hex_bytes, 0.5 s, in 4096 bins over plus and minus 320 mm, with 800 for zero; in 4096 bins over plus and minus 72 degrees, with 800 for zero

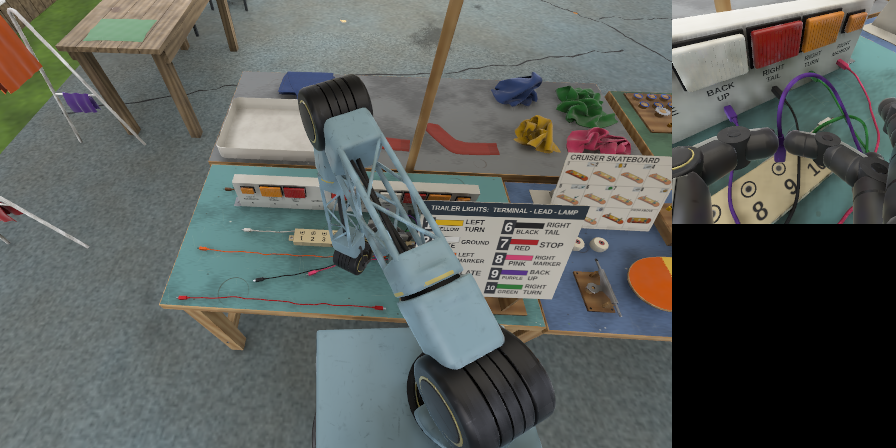R 210 959 619, 60 44 67, 76 -2 -66, 4, tips 0 -17 158, 30 96 176, 0 10 161, -30 95 176. Base. Head -2 57. Camera 1909, 0 84 55, 100 0 0

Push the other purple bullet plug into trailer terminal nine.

7C07FE81E8078027E8FFF8007E68148007F480080082D8208007F9800800800800800800
